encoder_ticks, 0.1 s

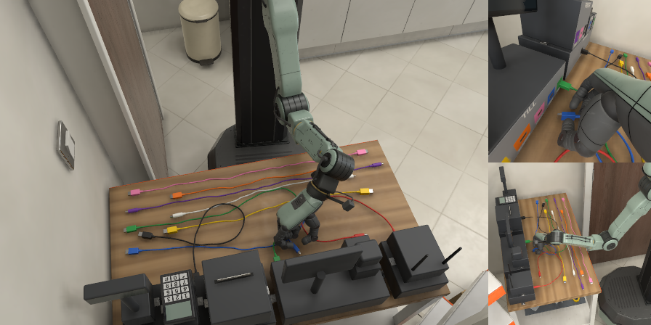R joints -11 26 92 -38 -95 88, 732 -5 20, 41 6 -91, 16 -99 0, 11, tips 22 35 129, 24 78 130, 8 53 89, -13 48 79. Torso joints 573. Base. Camera 1149 -178 1108, -55 4 -84, 9 100 -2
1926,2348,3100,1616,972,3053,11,22,35,129,24,78,130,8,53,89,-13,48,79,573,0,0,2048

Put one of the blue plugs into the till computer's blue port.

1926,2334,3135,1615,955,3040,8,22,38,128,24,75,129,7,52,89,-13,48,80,573,0,0,2048
